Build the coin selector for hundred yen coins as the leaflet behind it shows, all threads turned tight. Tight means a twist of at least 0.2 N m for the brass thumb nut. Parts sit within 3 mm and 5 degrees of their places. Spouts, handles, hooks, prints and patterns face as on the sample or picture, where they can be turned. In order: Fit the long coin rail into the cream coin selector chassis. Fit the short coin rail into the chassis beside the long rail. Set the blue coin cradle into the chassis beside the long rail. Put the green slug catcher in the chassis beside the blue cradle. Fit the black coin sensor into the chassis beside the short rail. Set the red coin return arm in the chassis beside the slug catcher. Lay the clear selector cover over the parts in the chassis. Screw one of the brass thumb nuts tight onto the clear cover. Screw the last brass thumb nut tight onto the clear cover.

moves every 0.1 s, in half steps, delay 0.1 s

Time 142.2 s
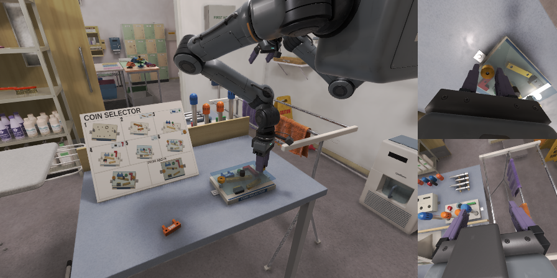C526 R564534544473572564592500539094e642552481 L550624432500600500457500410037e484517430

L500500500500398500500
L500502500500396500500
L500500500501396502500
L500500500501396502500
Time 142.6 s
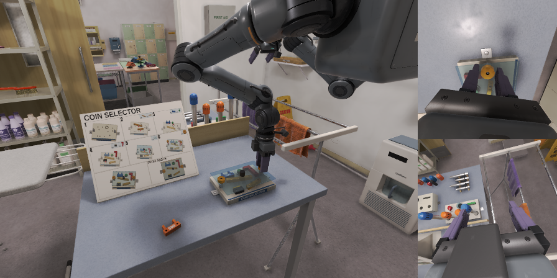C526 R564534544473572564592500539094e642552481 L550624432500600500534500406037e483522424

L502500499502398499500
L500500500502398499500
L500500500500396500500
L500500500500396500500e500514485
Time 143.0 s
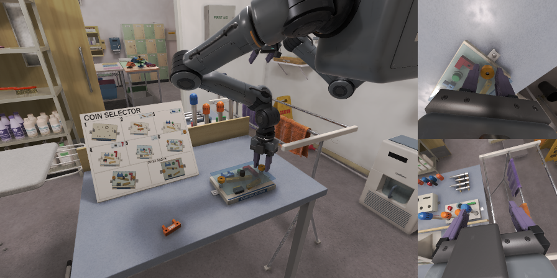C526 R564534544473572564592500539094e642552481 L550624432500600500590500457037e482527419

L500500500500398500500
L500500500500398500500
L500500500500396500500
L500500500500396500500
